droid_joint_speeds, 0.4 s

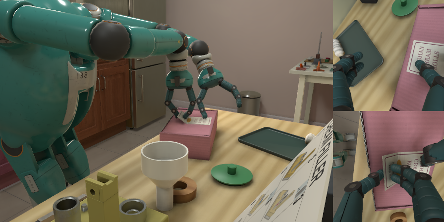R joints 88 29 -73 87 76 -86 74, 478 5 96, 9 -1 -100, 100 3 9, 10, tips 0 -15 146, 12 12 146, -12 12 147. L joints 77 47 -69 87 -108 43 -112, 608 41 113, 43 -49 -76, -90 -25 -35, 103, tips 0 62 144, 12 -58 147, -12 -58 147. Torso joints 472. Base. Camera 651 -939 403, -22 93 -30, 97 23 0

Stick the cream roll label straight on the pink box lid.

[0.00, 0.00, 0.01, -0.01, 0.03, -0.02, -0.01, 1.00, 0.000, 0.000, 0.000, 0.000, -0.002, -0.002, 0.000, -0.003, 0.001, 0.00, 0.00, 0.00, 0.01, 0.00, 0.00, 0.01, 0.21, 0.000, -0.007, 0.004, 0.000, 0.000, 0.000, 0.000, 0.000, 0.000, 0.000, 0.000, 0.000, 0.000]
